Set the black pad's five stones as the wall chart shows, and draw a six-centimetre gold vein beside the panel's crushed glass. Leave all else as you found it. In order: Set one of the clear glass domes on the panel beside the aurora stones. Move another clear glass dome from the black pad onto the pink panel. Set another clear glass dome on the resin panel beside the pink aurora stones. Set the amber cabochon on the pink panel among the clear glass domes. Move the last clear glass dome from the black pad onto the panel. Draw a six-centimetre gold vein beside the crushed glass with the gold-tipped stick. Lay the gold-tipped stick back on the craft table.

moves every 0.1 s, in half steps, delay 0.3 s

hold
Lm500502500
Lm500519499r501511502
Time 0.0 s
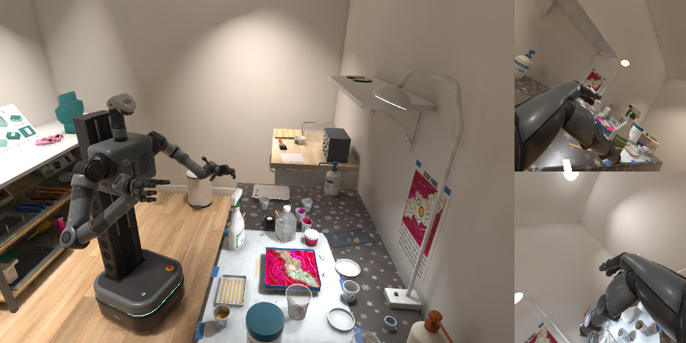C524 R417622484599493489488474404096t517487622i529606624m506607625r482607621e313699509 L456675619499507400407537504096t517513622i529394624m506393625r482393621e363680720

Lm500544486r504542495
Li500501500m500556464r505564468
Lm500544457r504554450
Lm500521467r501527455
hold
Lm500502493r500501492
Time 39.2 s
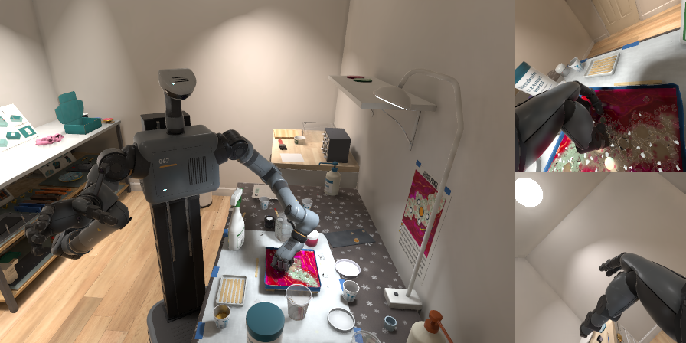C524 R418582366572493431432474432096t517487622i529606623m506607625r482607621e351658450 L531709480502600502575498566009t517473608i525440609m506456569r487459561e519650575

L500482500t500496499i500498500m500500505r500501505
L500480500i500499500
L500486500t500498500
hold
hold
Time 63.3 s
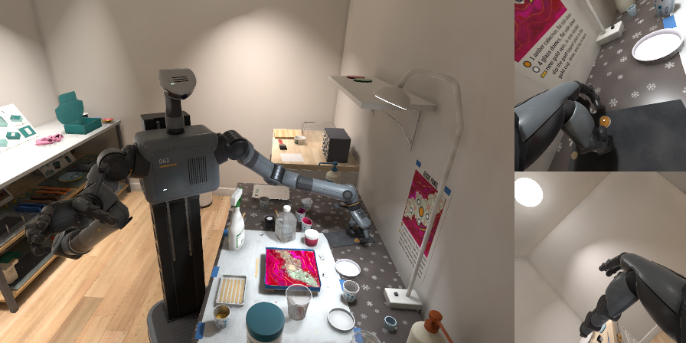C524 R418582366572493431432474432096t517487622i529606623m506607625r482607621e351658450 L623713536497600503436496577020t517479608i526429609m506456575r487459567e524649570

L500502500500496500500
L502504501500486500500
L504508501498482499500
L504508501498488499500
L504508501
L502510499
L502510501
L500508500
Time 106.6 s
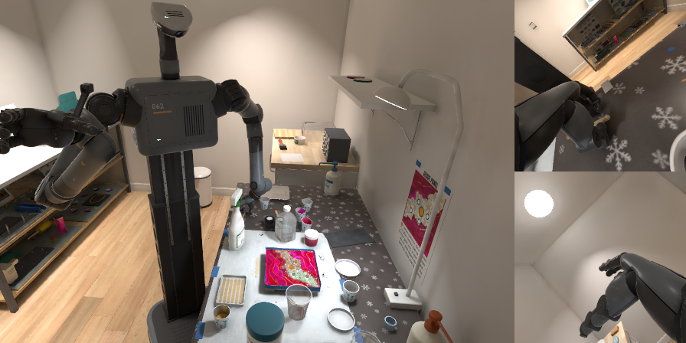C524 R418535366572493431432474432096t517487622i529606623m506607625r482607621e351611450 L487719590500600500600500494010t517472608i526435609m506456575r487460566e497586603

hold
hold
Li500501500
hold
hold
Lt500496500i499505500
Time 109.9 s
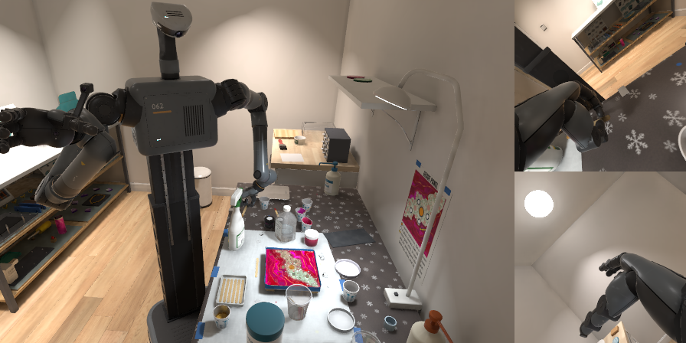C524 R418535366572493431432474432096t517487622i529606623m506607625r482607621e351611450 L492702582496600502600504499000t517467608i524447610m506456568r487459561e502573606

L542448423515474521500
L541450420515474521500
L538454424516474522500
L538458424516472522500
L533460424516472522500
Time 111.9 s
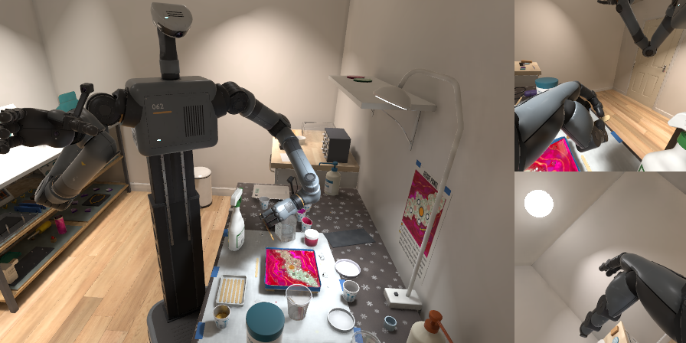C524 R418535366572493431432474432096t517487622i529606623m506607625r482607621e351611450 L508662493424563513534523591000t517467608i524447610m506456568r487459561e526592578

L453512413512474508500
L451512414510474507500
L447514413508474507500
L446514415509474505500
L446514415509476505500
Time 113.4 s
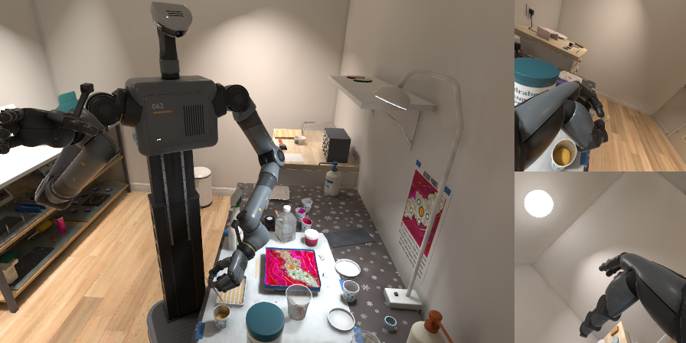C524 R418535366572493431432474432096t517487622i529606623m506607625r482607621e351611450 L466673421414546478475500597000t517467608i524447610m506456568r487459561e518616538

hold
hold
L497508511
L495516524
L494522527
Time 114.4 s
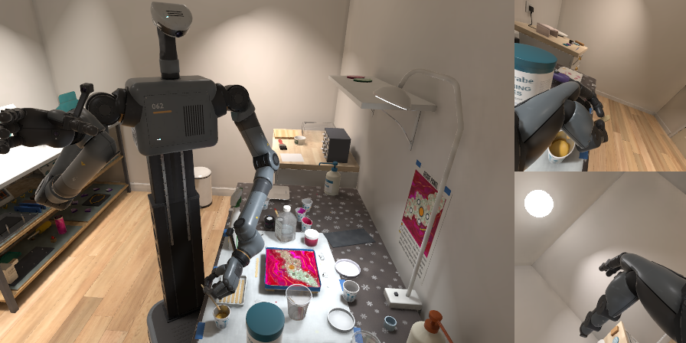C524 R418535366572493431432474432096t517487622i529606623m506607625r482607621e351611450 L463682423415547478475500597000t517467608i524447610m506456568r487459561e512619536

L511542499
L508534500
L506524502
L504514501
hold
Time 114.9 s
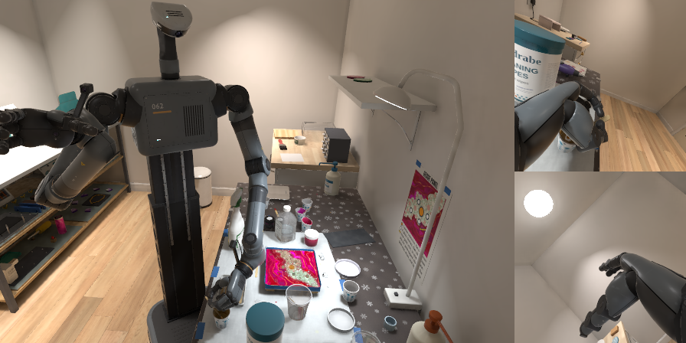C524 R418535366572493431432474432096t517487622i529606623m506607625r482607621e351611450 L466694423415547478475500597000t517467608i524447610m506456568r487459561e503623532

hold
L496488499
L494474500
L491458502e535490523
L489446503e545484524
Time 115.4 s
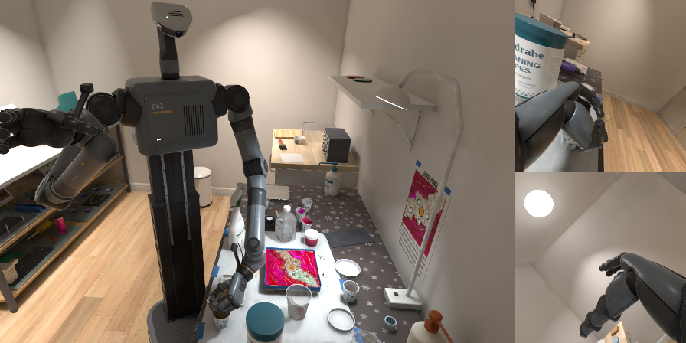C524 R418535366572493431432474432096t517487622i529606623m506607625r482607621e351611450 L467697423415547478475500597000t517467608i524447610m506456568r487459561e501624530

L487442500e546482520
L485444500498500501500e542480513
L489464501e527486508
hold
hold
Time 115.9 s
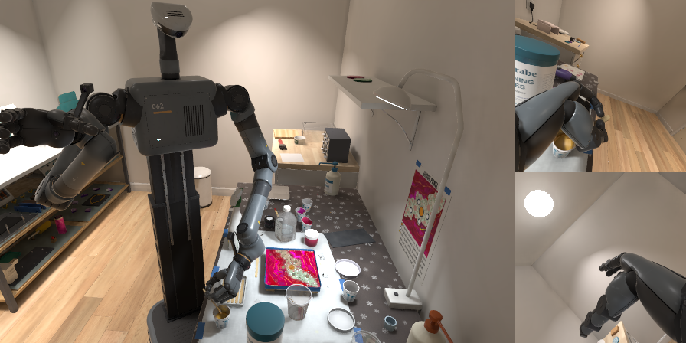C524 R418535366572493431432474432096t517487622i529606623m506607625r482607621e351611450 L464684423415548478475500597000t517467608i524447610m506456568r487459561e510620535

hold
L503486503
L512474510500504500500
L534476525501510496500
L557488540500516492500
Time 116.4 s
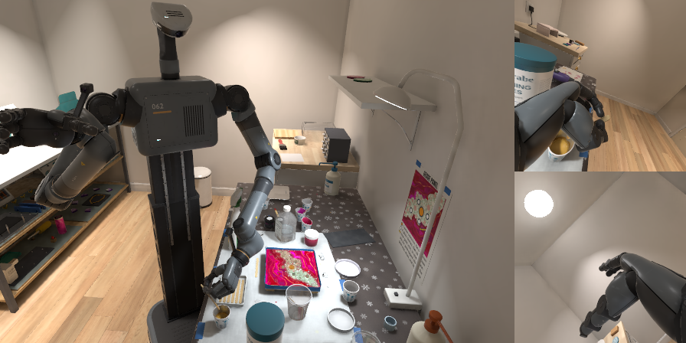C524 R418535366572493431432474432096t517487622i529606623m506607625r482607621e351611450 L463681424415547477474500597000t517467608i524447610m506456568r487459561e514619536

L568502552499522489500
L573512555499528489500
L575516556500530487500
L573512555498530485500
L571508555498532485500
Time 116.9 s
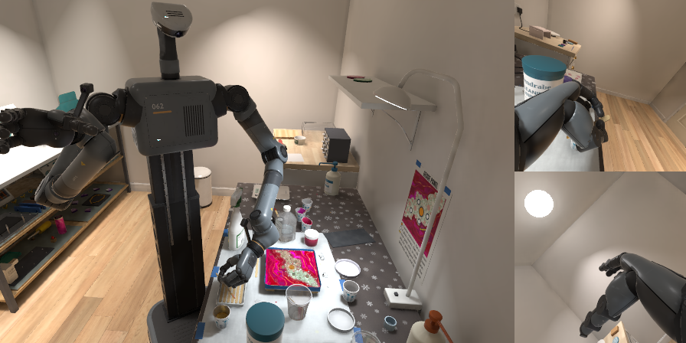C524 R418535366572493431432474432096t517487622i529606623m506607625r482607621e351611450 L476678434416553489488502599000t517467608i524447610m506456568r487459561e521614542

L571506557500532485500e534472500
L573500557499530483500e535468502
L575498558499528483500
L573504557500526485500
L566512553502522488500
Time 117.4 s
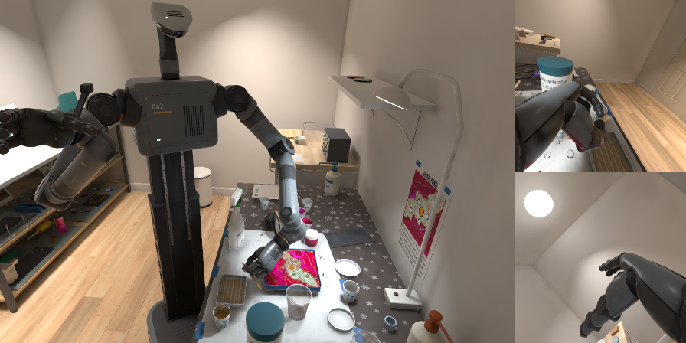C524 R418535366572493431432474432096t517487622i529606623m506607625r482607621e351611450 L496681450425565511517502599000t517467608i524447610m506456568r487459561e528608545

L544524536500514492500
L521534519501508496500
L507524506
L502508501
hold
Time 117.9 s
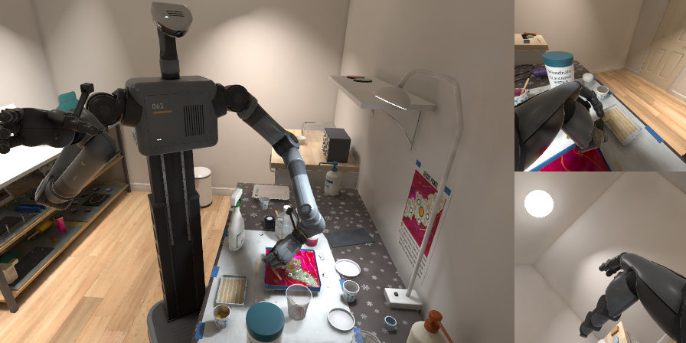C524 R418535366572493431432474432096t517487622i529606623m506607625r482607621e351611450 L512684463436573524535500594000t517467608i524447610m506456568r487459561e533603546

hold
L523502513
L545506524
L547512524
L536518519
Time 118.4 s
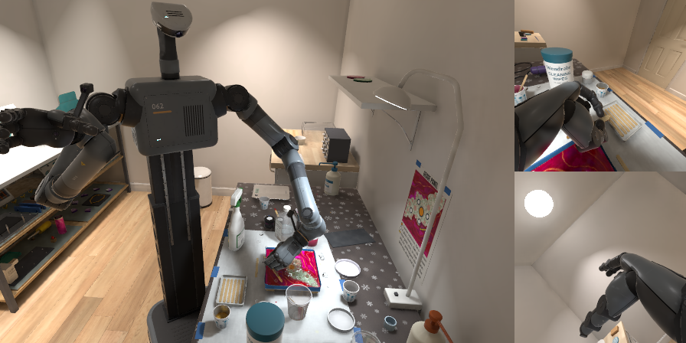C524 R418535366572493431432474432096t517487622i529606623m506607625r482607621e351611450 L513686464436573525536500593000t517467608i524447610m506456568r487459561e532604544

L523528513
L512532508501500498500
L503526503
L502518501
L498512501
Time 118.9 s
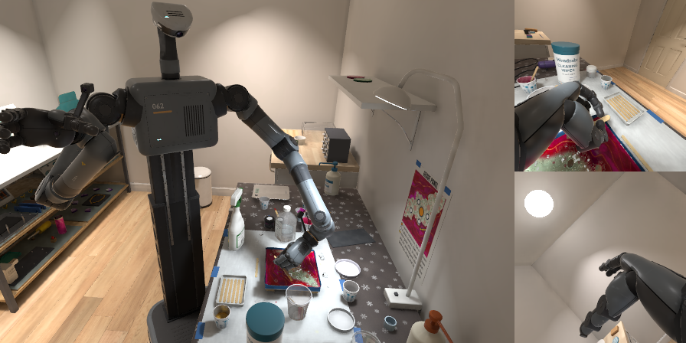C524 R418535366572493431432474432096t517487622i529606623m506607625r482607621e351611450 L523692469436573524536500593000t517467608i524447610m506456568r487459561e531605542

L497508503
L497504503
hold
hold
L493502504501504504500
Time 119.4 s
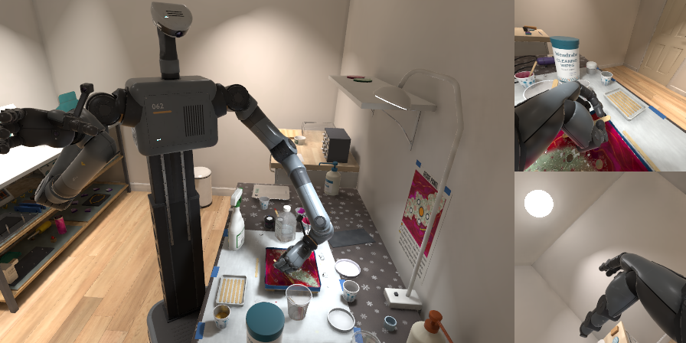C524 R418535366572493431432474432096t517487622i529606623m506607625r482607621e351611450 L523696470436573525536500593000t517467608i524447610m506456568r487459561e530607539

L488504507502506507500
L487500509503508509500
L490496512503508509500
L491496516504508507500t501495498i500503499
L490498518504510507500
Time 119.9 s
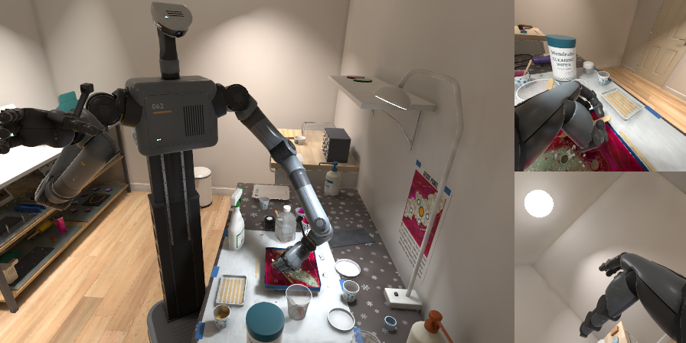C524 R418535366572493431432474432096t517487622i529606623m506607625r482607621e351611450 L521696471435571527538500592000t517467608i524447610m506456568r487459561e529608538

L490498518503510505500
L491498516503510505500
L494498519503510505500e506496493
L492498519503510505500e506496495
L494498521503510503500e501498498
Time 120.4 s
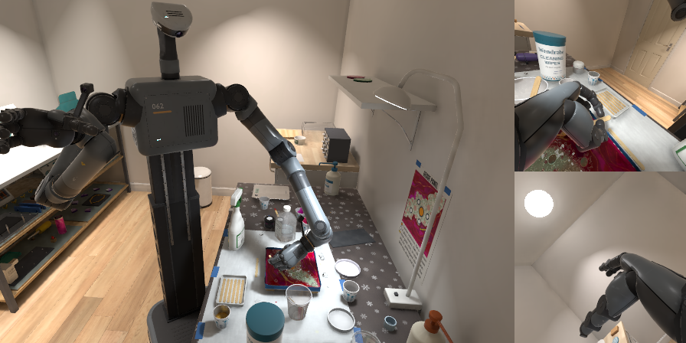C524 R418535366572493431432474432096t517487622i529606623m506607625r482607621e351611450 L519695476433565535546500589000t517466608i524447610m506456568r487459561e529608535

L492498521503510505500e499500498
L493498523503510505500
L494498519503510505500
L498498512
L499496504
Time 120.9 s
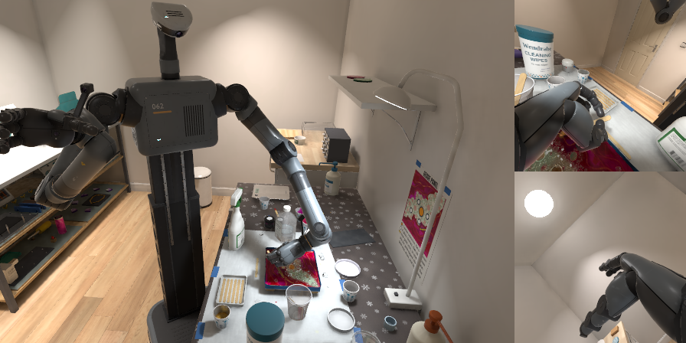C524 R418535366572493431432474432096t517487622i529606623m506607625r482607621e351611450 L517695482434561543555500584000t517466608i524447611m506456568r487459561e529607534

L499482498
L498468491
L499466483
L500468473
L501474463
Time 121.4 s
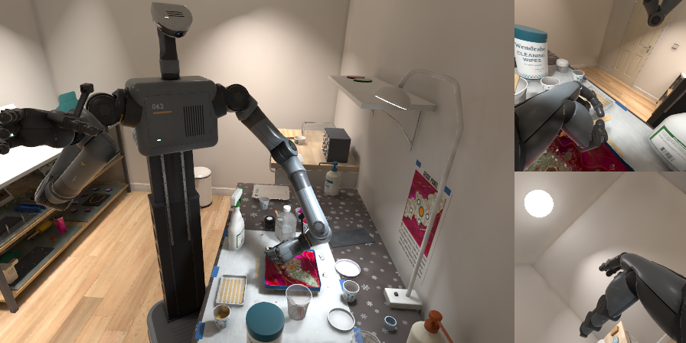C524 R418535366572493431432474432096t517487622i529606623m506607625r482607621e351611450 L516692483435560546558500582000t517466608i524447611m506456568r487459561e530607536

L499480454
L496486444
L497488441t500497498i500504497
L497494461
hold
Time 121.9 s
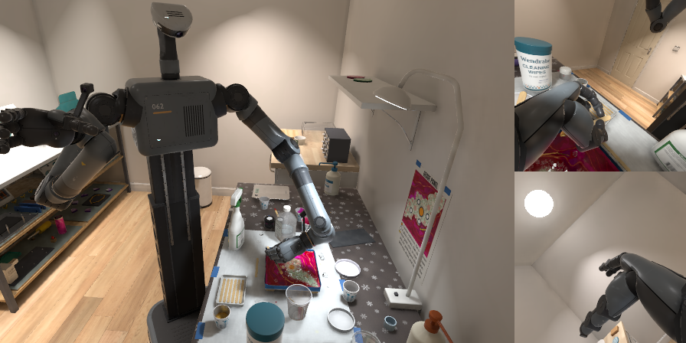C524 R418535366572493431432474432096t517487622i529606623m506607625r482607621e351611450 L516685474435560546558500582000t517466608i524447611m506456568r487459561e532605535

hold
hold
hold
L502486513
L503470532498502499500
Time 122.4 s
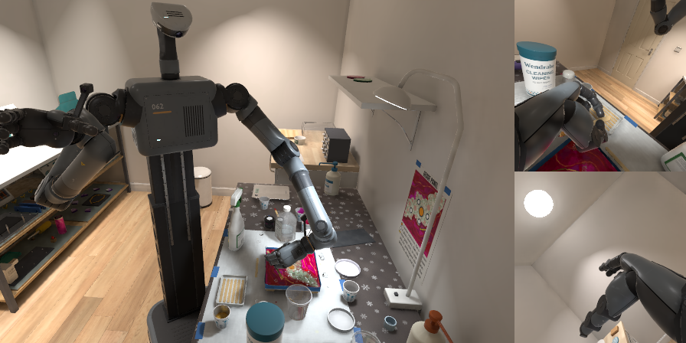C524 R418535366572493431432474432096t517487622i529606623m506607625r482607621e351611450 L516683467435560546558500582000t517467608i524447610m506456568r487459561e531606528

L502464563494506498500e526472579
L503464589491510495500
L503468601487514494500
L501474601485516493500
L501478601483518493500
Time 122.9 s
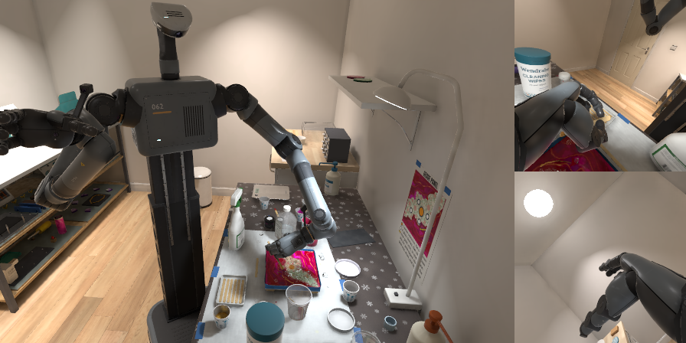C524 R418535366572493431432474432096t517487622i529606623m506607625r482607621e350611450 L516678477437563546560501580000t517467608i524447610m506456568r487459561e534602538

L501480601483520493500
L500482604483522493500
L498484604482522490500e502432563
L496488605480522490500e502422557
L493494607480524490500
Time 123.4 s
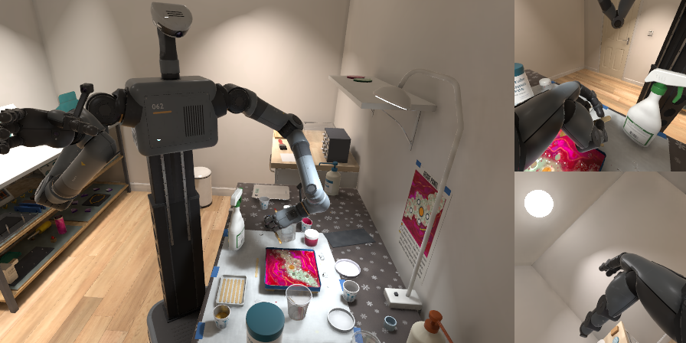C524 R418535366572493431432474432096t517487622i529606623m506607625r482607621e351611450 L517671505451575545573507568000t517467608i524447610m506456568r487459561e538589563

L488502603480524490500
L484508602480524490500
L478518600480526490500
L475528599478526489500
L469536595478526489500
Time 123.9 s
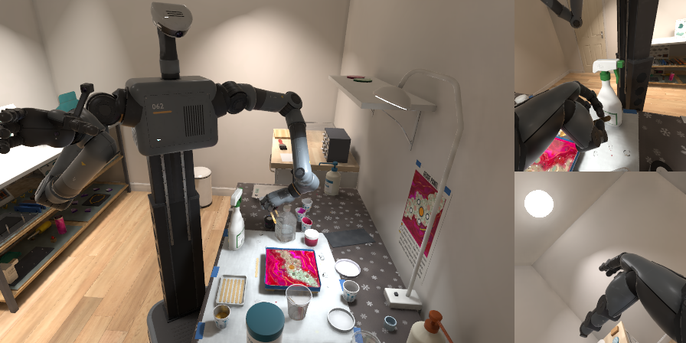C524 R418535366572493431432474432096t517487622i529606623m506607625r482607621e351611450 L516671534468587538587511548000t517467608i524447610m506456568r487459561e537568579

L463544589478526489500
L458550584479524492500
L453554580479524492500
L452556576480524490500
L451558573480522490500
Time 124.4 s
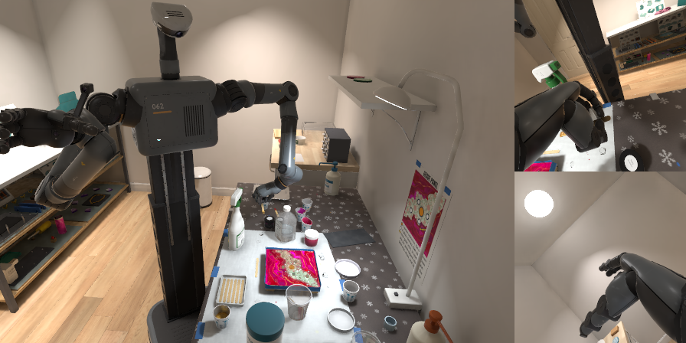C524 R418535366572493431432474432096t517487622i529606623m506607625r482607621e351611450 L508681559485596524597509524000t517467608i524447610m506456568r487459561e533558586

L450560569480520490500e465532527
L449562566481518492500
L453566559485516493500
L459568553489514495500
L473560536493508496500
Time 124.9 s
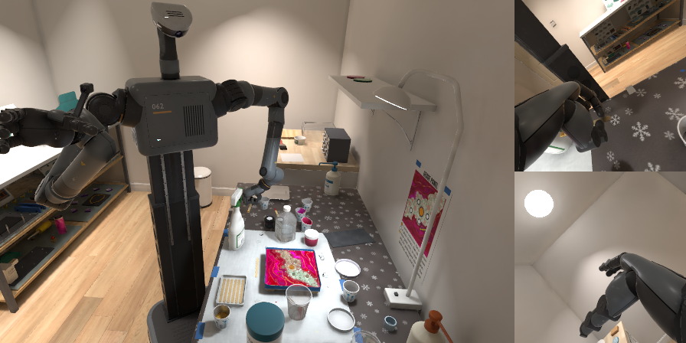C524 R418535366572493431432474432096t517487622i529606623m506607625r482607621e350611450 L495698579496600507600503502000t517467608i524447610m506456568r487459561e524565595

L484548520
L492528506
hold
hold
hold
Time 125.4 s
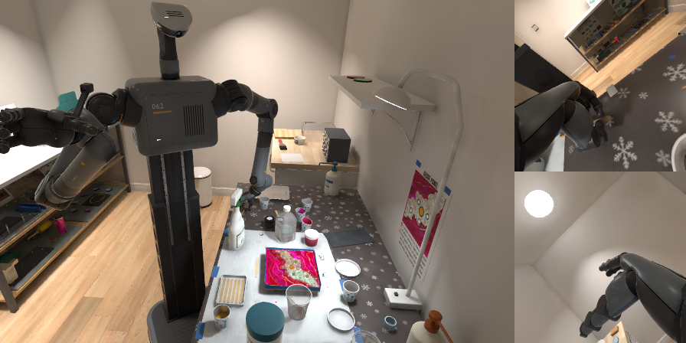C524 R418535366572493431432474432096t517487622i529606623m506607625r482607621e350611450 L487714589500600499600500494000t517467608i524447610m506456568r487459561e513578599

hold
L502504501
L502510501
L500512500
L500510500
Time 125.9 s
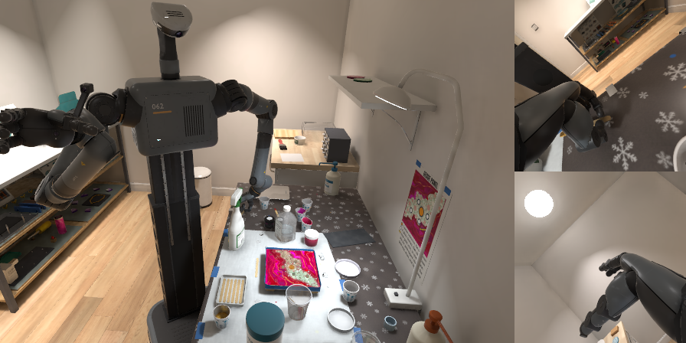C524 R418535366572493431432474432096t517487622i529606623m506607625r482607621e351611450 L487714589500600500600500494000t517467608i524447610m506456568r487459561e513579599

L500510500
L500512500
L500510500
L500506500
L500504500
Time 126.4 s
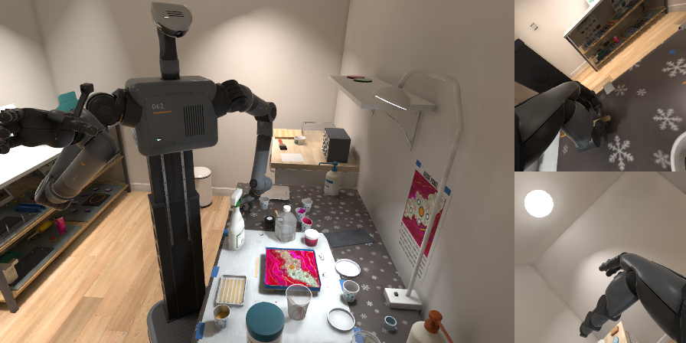C524 R418535366572493431432474432096t517487622i529606623m506607625r482607621e351611450 L487718589500600500600500494000t517467608i524447610m506456568r487459561e512582598

L500504500
L500506500
L500506500t502496499
L500500500
hold
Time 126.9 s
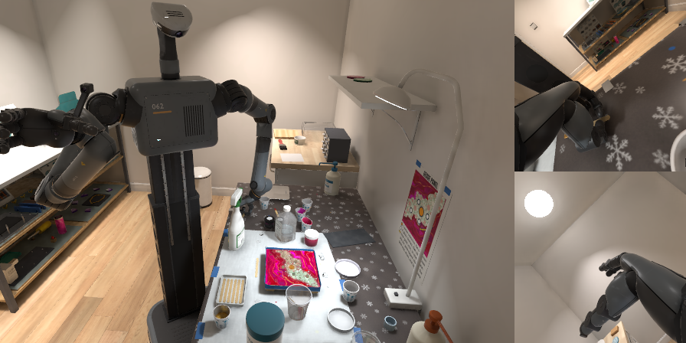C524 R418535366572493431432474432096t517487622i529606623m506607625r482607621e351611450 L487719589500600500600500494000t516467608i524447610m506456568r487459561e511584597

hold
hold
hold
hold
hold
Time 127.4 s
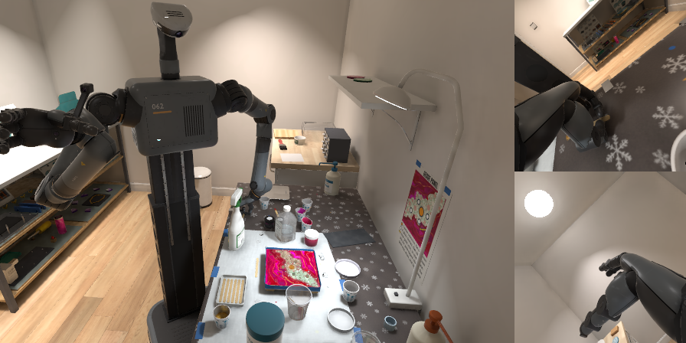C524 R418535366572493431432474432096t517487622i529606623m506607625r482607621e351611450 L487719589500600500600500494000t517467608i524447610m506456568r487459561e511584597

Lt501498499i500502499
Lt500501500i500499500
hold
Lt500502500i500498500
Lt500503500i500497500
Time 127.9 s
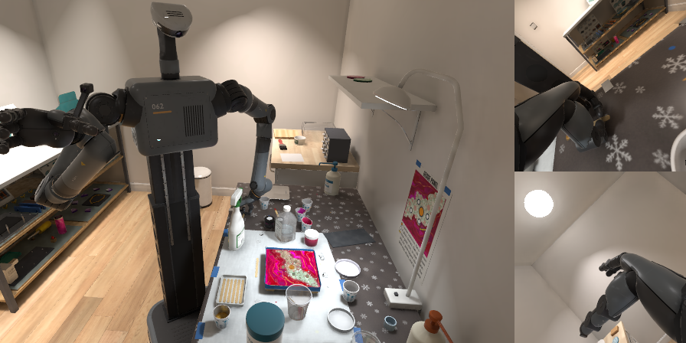C524 R418535366572493431432474432096t517487622i529606623m506607625r482607621e351611450 L487719589500600500600500494000t517467608i524447610m506456568r487459561e511584597

Lt500505500i500496500
Lt500508502i501492500m500500503r500501502
Lt500504500m500500505r500501504
Lm500500505r500501505
Lm500500504
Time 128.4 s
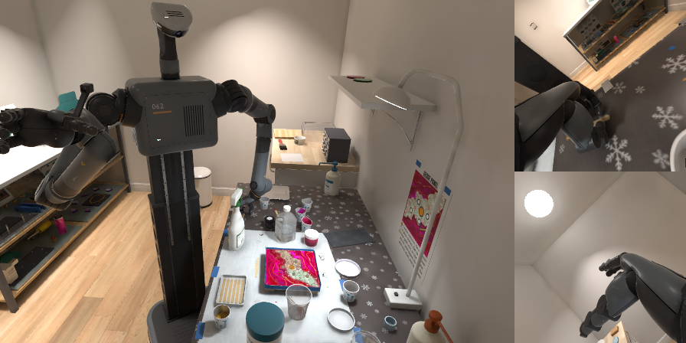C524 R418535366572493431432474432096t517487622i529606623m506607625r482607621e351611450 L487720589500600500600500494004t517470608i525443609m506456568r487459561e511584597

Lr500500502
L500498500t500499499i500501499r500500501
L500492500t501497499i500503498m500500499r500500499
L500484500m500500497r500500497
L500478500i500502499
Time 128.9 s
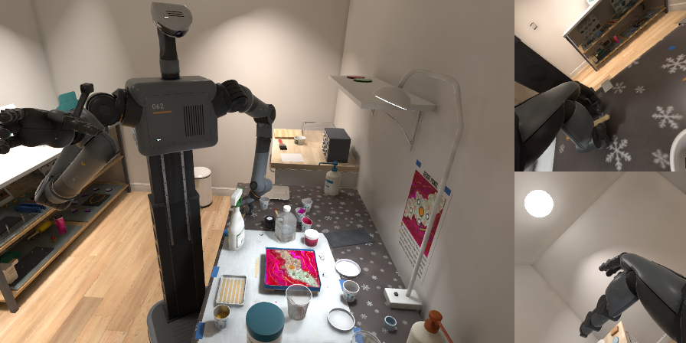C524 R418535366572493431432474432096t517487622i529606623m506607625r482607621e351611450 L487720589500600500600500494010t517473608i525438609m506456574r487460566e511584597

L500472500t500500501i500499501m500500501r500500502
L498458499503504503500t499499501i500497502m500500503
L495442503508508509500i500497501
L490436505510512516500t500499500
L483438509513516520500
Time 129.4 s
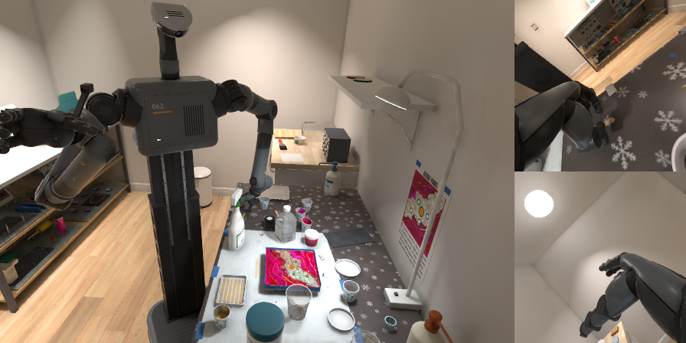C524 R418535366572493431432474432096t517487622i529606623m506607625r482607621e351611450 L487714589500600500600500494006t518470607i525440608m506457573r487460565e513579598

L478442512516520524500t500506500i500494500
L475446513516520524500t500511500i501489500
L478448512516520524500t500516502i501484502
L477446514518520524500t500515508i501483509
L475444513518518522500t500512508i501488509
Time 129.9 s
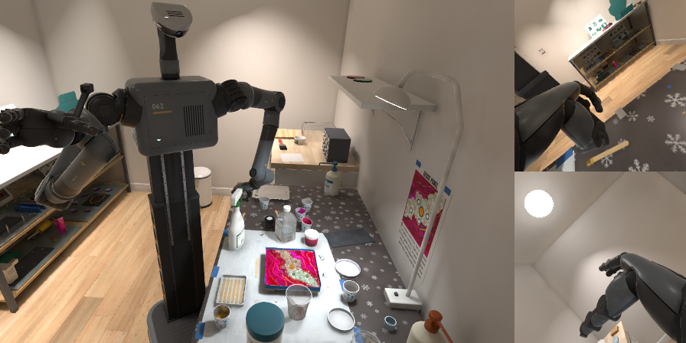C524 R418535366572493431432474432096t517487622i529606623m506607625r482607621e351611450 L483697592485598513596518480010t517472608i526435609m506456575r487460567e521569596

L475442513516518522500i500493507
L475444515513514519500t500505503i500498502
L480454513507508511500
L485470508505504506500
L493488504
